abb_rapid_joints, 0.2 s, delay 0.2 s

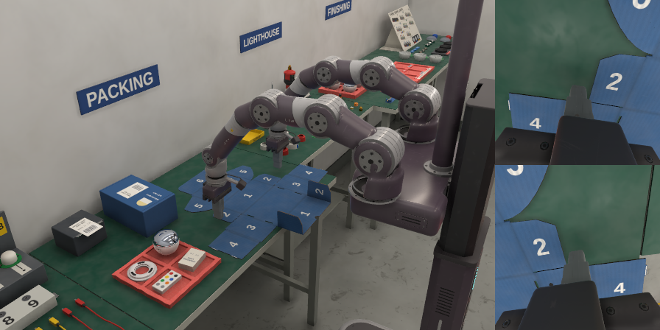R joints 2 62 21 56 0 40 -2, 569 -208 45, 1 0 -100, 0 -100 0, 0. L joints 0 64 16 60 0 39 0, 569 193 43, 1 1 -100, -1 -100 -1, 0. Torso joints 770. Base. Camera -229 1212 911, 49 -74 -47, -84 -54 -3
T_ROB_R: MoveAbsJ [2.2,62.2,20.9,56.2,0.1,40.2,-2.2], vmax, fine, tool0;
T_ROB_R: g_MoveTo 0.0;
T_ROB_L: MoveAbsJ [0.3,64.2,16.1,60.0,-0.5,39.1,-0.3], vmax, fine, tool0;
T_ROB_L: g_MoveTo 0.0;
Set_torso [769.9];
Set_base [0.0,0.0,0.0];

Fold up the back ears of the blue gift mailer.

T_ROB_R: MoveAbsJ [0.8,68.0,20.1,52.3,0.0,39.1,-0.7], vmax, fine, tool0;
T_ROB_L: MoveAbsJ [-1.0,69.5,15.8,56.3,-0.5,37.9,1.0], vmax, fine, tool0;
